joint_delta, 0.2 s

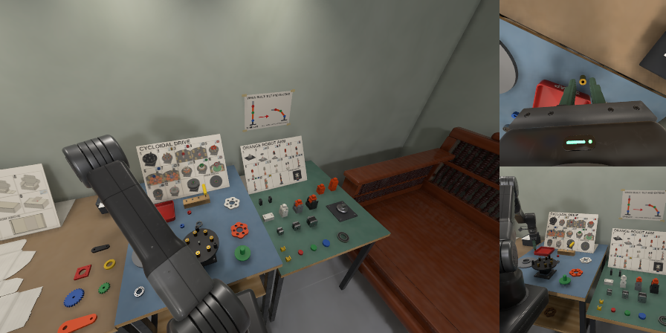R joints -29 65 56 0 59 89, 663 259 34, 0 0 -100, 86 50 0, 26. Torso joints 482. Base. Camera -85 -28 740, 76 -27 -58, -33 -94 0

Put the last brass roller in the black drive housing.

R500511499500490506500 B500500500
